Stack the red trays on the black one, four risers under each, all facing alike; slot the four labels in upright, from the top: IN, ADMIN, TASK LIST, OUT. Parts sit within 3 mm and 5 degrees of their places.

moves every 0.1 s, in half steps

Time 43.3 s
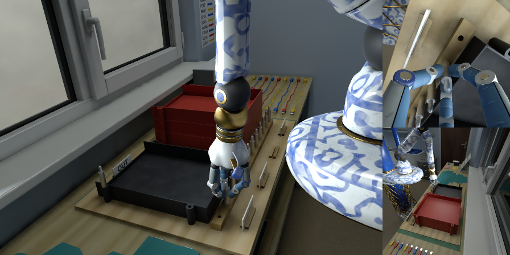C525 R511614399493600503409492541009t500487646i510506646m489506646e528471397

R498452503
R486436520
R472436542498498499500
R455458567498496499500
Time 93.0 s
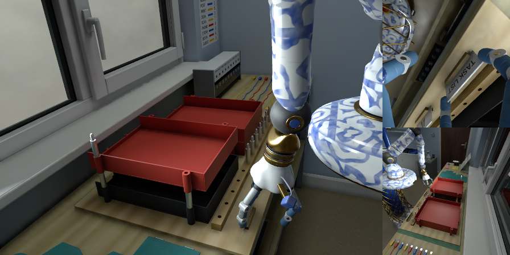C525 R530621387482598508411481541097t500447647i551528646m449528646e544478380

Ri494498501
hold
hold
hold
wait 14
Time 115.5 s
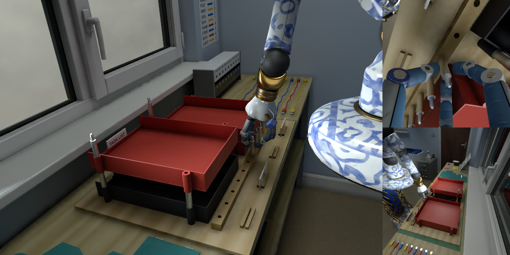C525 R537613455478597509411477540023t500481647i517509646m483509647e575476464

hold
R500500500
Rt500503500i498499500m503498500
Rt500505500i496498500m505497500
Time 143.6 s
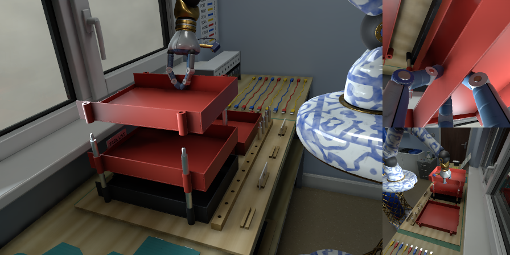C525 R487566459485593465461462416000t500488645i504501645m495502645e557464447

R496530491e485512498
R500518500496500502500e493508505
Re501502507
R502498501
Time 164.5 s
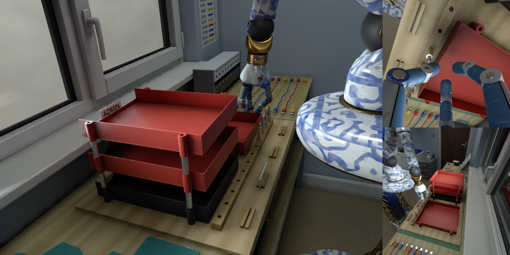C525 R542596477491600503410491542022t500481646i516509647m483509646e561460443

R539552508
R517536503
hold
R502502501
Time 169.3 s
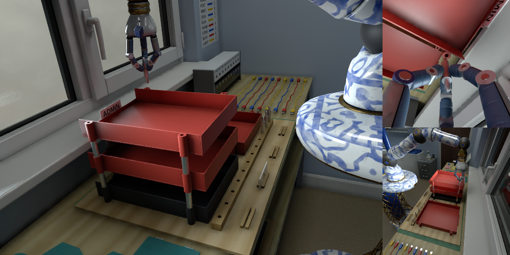C525 R460553475495600502409495542008t500488646i511506646m490506646e532485430

R496506502
Ri483489489
hold
R500500500
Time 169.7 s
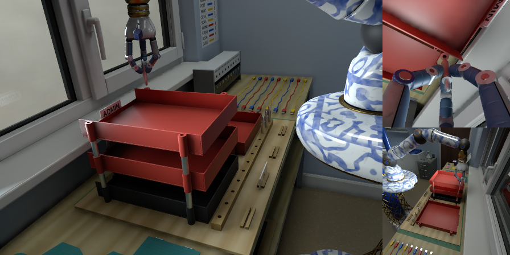C525 R459555475494600502409494542008t500488646i511506646m490506646e531485430

R500504500499500502500
R502508501
R502510501
R500510500
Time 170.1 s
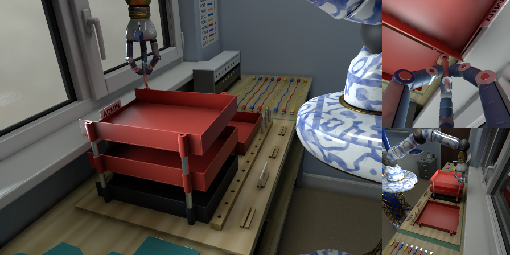C525 R459556475493600501409493542008t500488646i511506646m490506646e532485430

R500510500
R500508500
R500508500
R500510500
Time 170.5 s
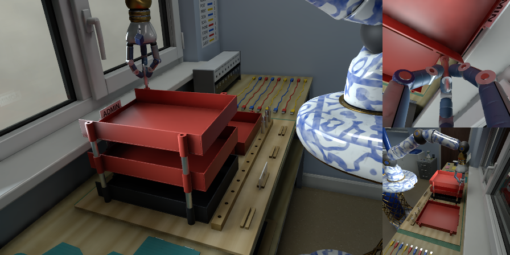C525 R459559475494600501409494542008t500488646i511506646m490506646e531486430

R500510500
R500508500
R500508500
R502508501
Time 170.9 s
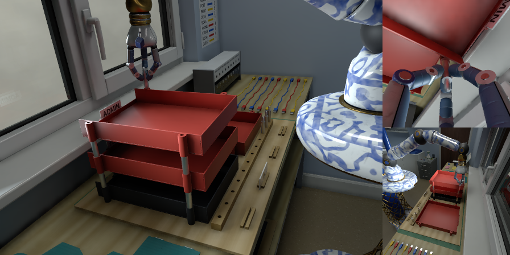C525 R459561475494600501409494542008t500488646i511506646m490506646e531486430

hold
R500500500
hold
hold
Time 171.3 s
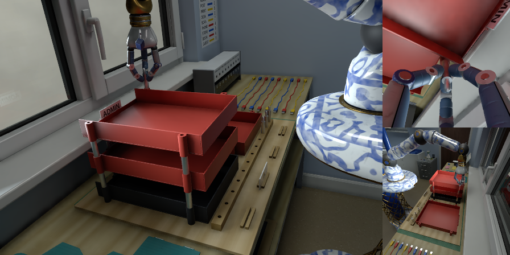C525 R459562475493600501409494542008t500488646i511506646m490506646e531487430

Rt500510495i487491492m513492492
Rt500503499i495497498m505497498
Rt500499500i501500500m499500500
Rt500499500i501501500m499501500
Rt500499499i501501499m499501499
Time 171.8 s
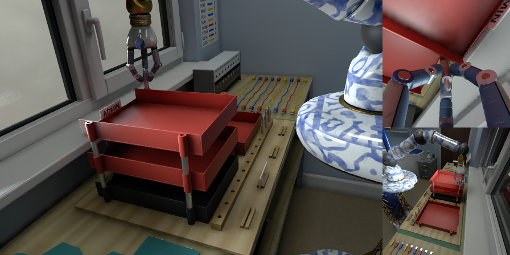C525 R459561475493600501409493542012t500485646i513507647m488507646e531486430

Rt500498499i502501499m498501499
hold
Ri501501500
R500496500t500498501i503502501m497502501
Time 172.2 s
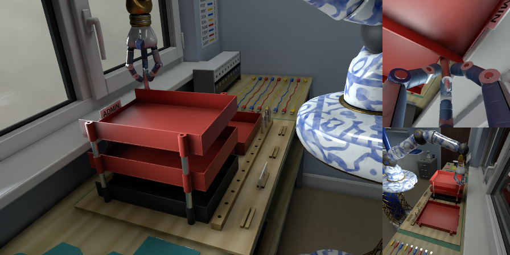C525 R459562475493600501409493542016t500484645i514508646m487507645e531486430

R500476500t500497501m497502501
R503452499
R511430501
R525428505501500503500
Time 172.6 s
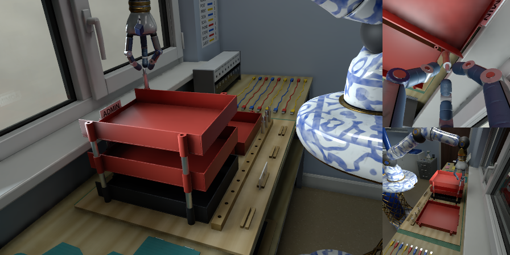C525 R460550475493600502409493542022t500481646i516509646m484509646e533483431

R554472510502500504500m499501500e536444472
R581524511502500505500
R592550513502500505500
R595554515502500504500
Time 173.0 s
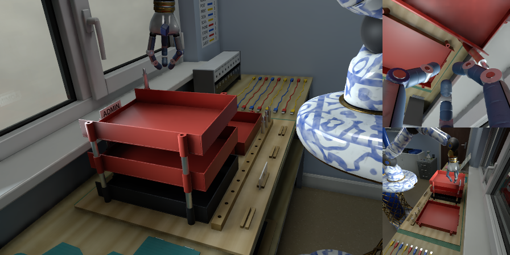C525 R477555478488599503410488542022t500481646i516509646m483510646e542471425

R595554515502500504500
R593556514504500505500
R595556515504500505500
R593554514502500504500
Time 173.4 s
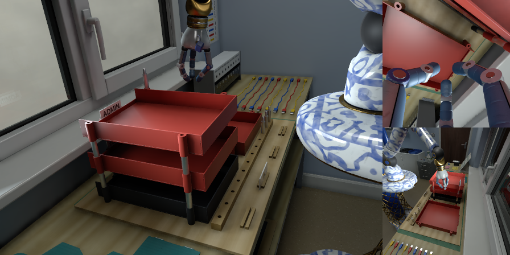C525 R498567481484599506410483541022t500481646i516509646m483510646e552462425

R593556514502500504500e528482516
R592556513502500504500
R593554514502500504500
R595554515502500504500
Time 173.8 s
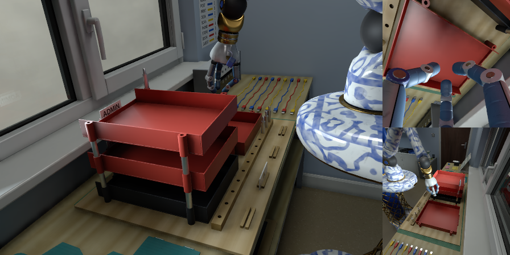C525 R515578483481598508411479541022t500481646i516509646m483510646e559458431

R594556516502502504500
R592556515502500504500
R592554515502500505500
R591552514503500506500e561506592
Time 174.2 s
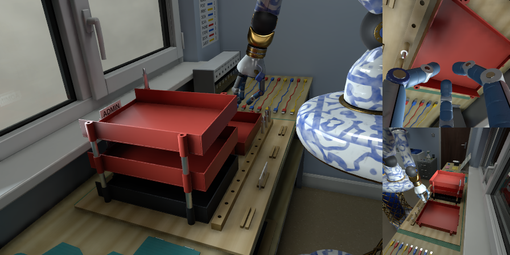C525 R537591487476597510412474541022t500481646i516509646m483510646e568457446

R580548513e563512588
R570544510501500503500e537518565
R556542506501500503500
R536542505
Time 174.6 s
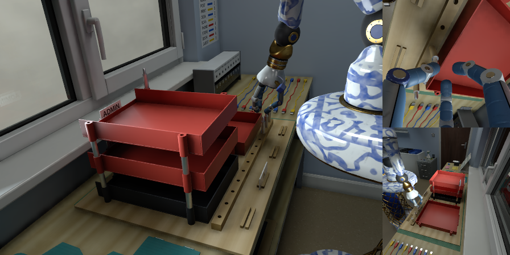C525 R551601488474596511413472541022t500481646i516509646m483510646e575461460

R518536505502498501500
R507520504
hold
hold
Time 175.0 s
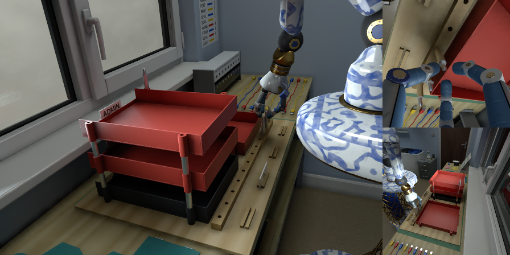C525 R553604489474596511413471540022t500481646i516509646m483510646e570465463

R497520501
R497542501502500501500
R499548502
R499540502e448542510
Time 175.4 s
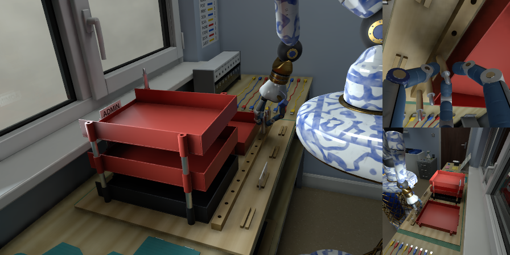C525 R552611489473596511413471540022t500481646i516509646m483510646e562472466

R500522500e467526502
R500508500e487510499
Re498502499
Rt500502500i498499500m502499500
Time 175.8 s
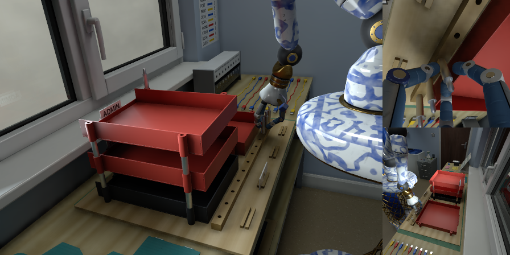C525 R552614489473596512413471540022t500481646i516509646m483510646e558475466

Rt500504500i496498500m504498500
Rt500504500
Rt500504500i496498500m504498500
Rt500504500i496498500m504498500
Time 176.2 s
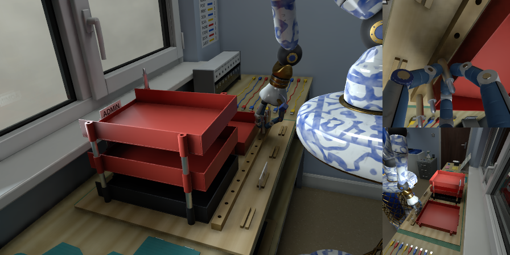C525 R552614489473596512413471540014t500485646i513507647m487508647e558475466

Rt500504500i496498500m504498500
Rt500501499i498499499m501499499
Rt500506497i491495495m508495495
Rt500511494i485491490m515491491
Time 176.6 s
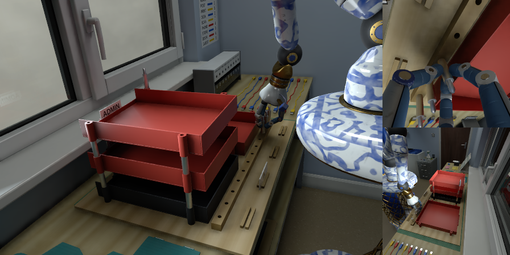C525 R552614489473596512413471540010t500487646i511506647m488506646e558475466

Rt500515492i481489487m519490488
R500496500i482490488
R500476500m517491489
R498450499t500513493i483490489
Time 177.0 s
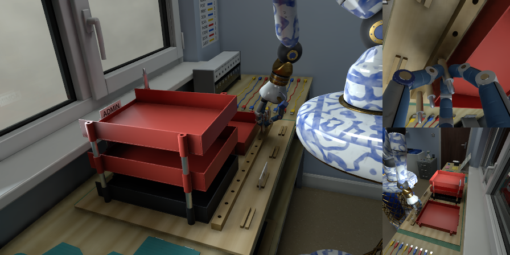C525 R552611489473596512413471540009t500488646i510506646m489506646e560473465

R488426493498500499500
R474412485
R456414480
R439420474500498500500
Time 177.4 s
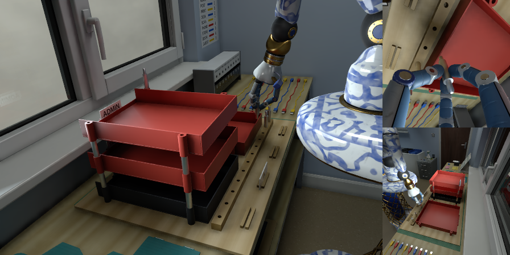C525 R545593486474596511413471540009t500488646i510506646m489506646e574458454

R429424471500496500500
R427424466498496499500
R427422463498496499500
R428422464499496497500
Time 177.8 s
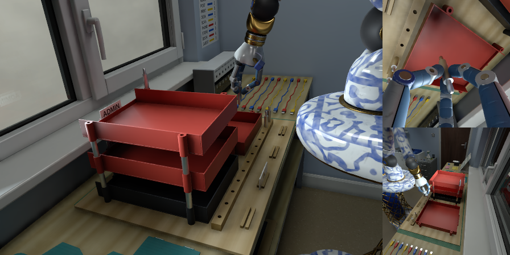C525 R530577479474596510411472537009t500488646i510506646m489506646e575452435

R428424464
R427426466498498499500
R426426465498496499500
R427428463
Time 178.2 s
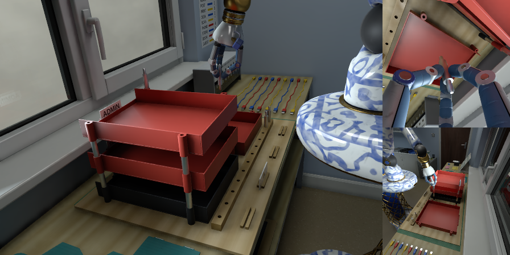C525 R516562472475596509410473535009t500488646i510506646m489506646e578449425

R422436458500498500500
R416446453498496499500i484489489m517492490
R410462447e460512473
R409476442500496500500
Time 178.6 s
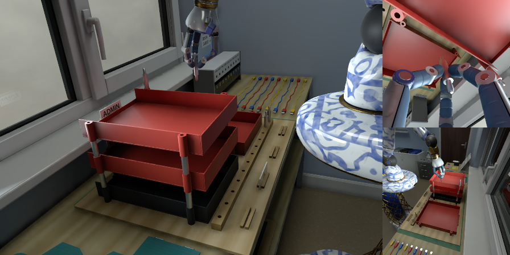C525 R496550461476597508409475533009t500488646i510506646m489506646e574450420

R409488437500496500500
R412496436500496500500
R410500435500496500500
R410500435500496500500
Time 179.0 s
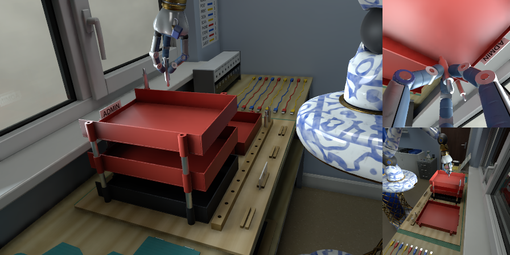C525 R479549449477597508408476530009t500488646i510506646m489506646e562456414

R410500435499496502500
R412500436499496502500
R410500435497496501500
R410500435498496499500
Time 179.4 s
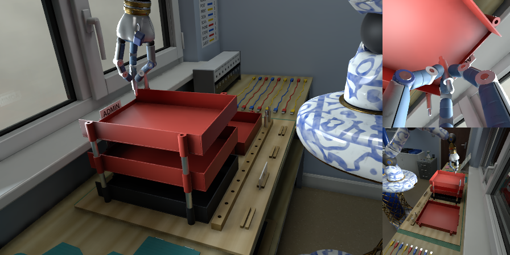C525 R457549433478597506407477528009t500488646i510506646m489506646e548466409

R410500435500496500500
R411500438499496502500
R414502440499496502500
R420508443499496502500
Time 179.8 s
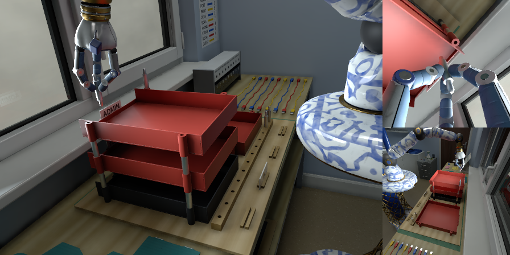C525 R438550419479598506406478525009t500488646i510506646m489506646e534482407

R445522460
R472534480
R491522495
R497506501
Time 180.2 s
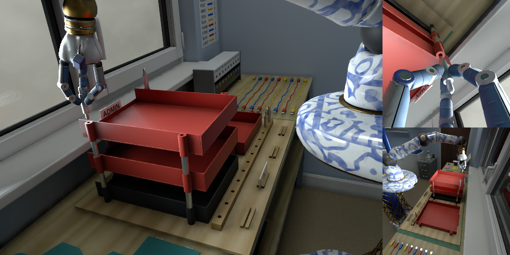C525 R432555415478597505406478525009t500488646i510506646m489506646e527493407

R499500502
hold
hold
R502504501502500501500
R501508503502500504500
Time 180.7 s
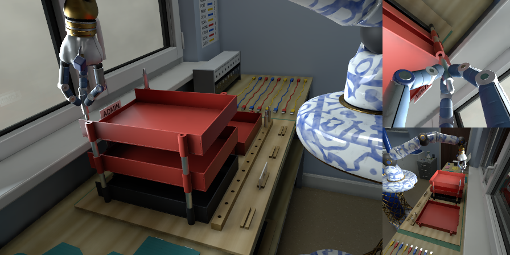C525 R432556415477597506406477525009t500488646i510506646m489506646e528492407

R500508500
R500508500
R500508500
R500510500
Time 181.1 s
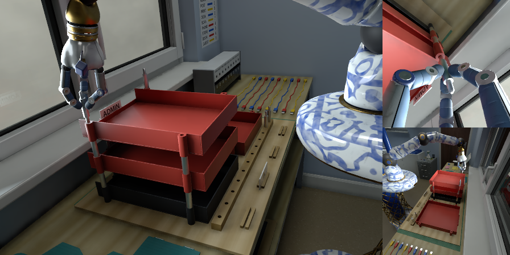C525 R432558415476597506406476525009t500488646i510506646m489506646e528492406

R500510500
R500510500
R502508501
R500508500
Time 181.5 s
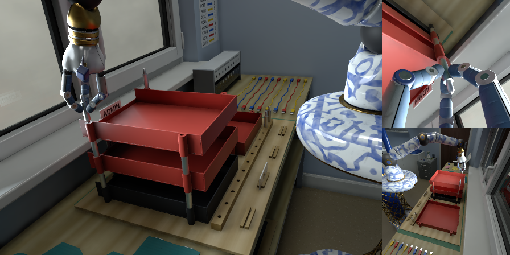C525 R432560415476597506406476525009t500488646i510506646m489506646e528492406

R499508502
R499510502
Re499506493
hold
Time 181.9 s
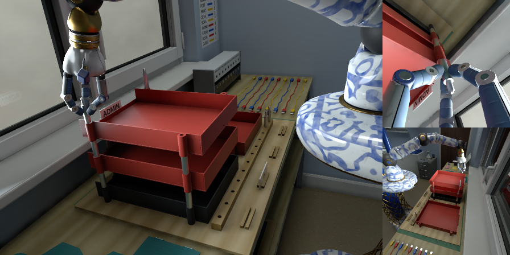C525 R432562416476597506406476525009t500488646i510506646m489506646e528493405

hold
hold
Rt500508496i491493494m510496495
Rt500501500i499499500m501500500
Rt500499500i501500500m499500500
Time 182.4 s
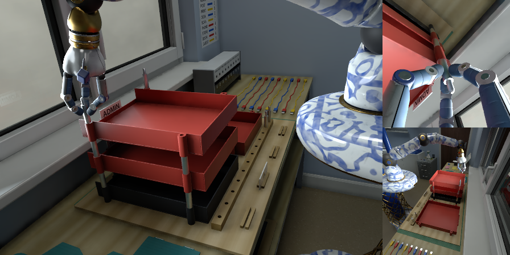C525 R432562416476597506406476525010t500487646i511506646m489506646e528493405

Rt500498500i501501500m499501500
Rt500498499i501501499m499501499
Ri501501499m499501499
Rt500499500i501501500
hold
